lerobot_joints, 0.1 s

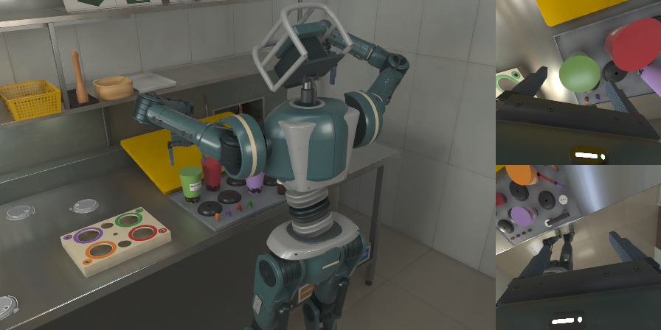R joints 130 62 -99 97 -67 113 -141, 401 -338 434, 0 0 -100, 0 -100 0, 110. L joints 107 33 -121 85 107 -70 27, 526 190 180, 1 -1 -100, -32 -95 1, 110. Torso joints 489. Base. Camera -964 744 902, 79 -44 -43, -49 -87 -2
{"right_j1.pos": 130.2, "right_j2.pos": 62.1, "right_j3.pos": -99.4, "right_j4.pos": 97.4, "right_j5.pos": -67.1, "right_j6.pos": 113.2, "right_j7.pos": -141.4, "right_grip.pos": 100, "left_j1.pos": 106.6, "left_j2.pos": 32.6, "left_j3.pos": -120.5, "left_j4.pos": 84.9, "left_j5.pos": 106.8, "left_j6.pos": -70.1, "left_j7.pos": 27.0, "left_grip.pos": 100, "t1.pos": 489.1, "forward.pos": 0.0, "left.pos": 0.0, "turn_left.pos": 0.0}

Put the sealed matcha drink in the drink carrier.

{"right_j1.pos": 130.2, "right_j2.pos": 62.0, "right_j3.pos": -99.4, "right_j4.pos": 97.4, "right_j5.pos": -67.1, "right_j6.pos": 113.2, "right_j7.pos": -141.5, "right_grip.pos": 100, "left_j1.pos": 107.2, "left_j2.pos": 33.1, "left_j3.pos": -120.9, "left_j4.pos": 86.7, "left_j5.pos": 106.7, "left_j6.pos": -70.2, "left_j7.pos": 32.1, "left_grip.pos": 100, "t1.pos": 489.1, "forward.pos": 0.0, "left.pos": -0.1, "turn_left.pos": 0.0}
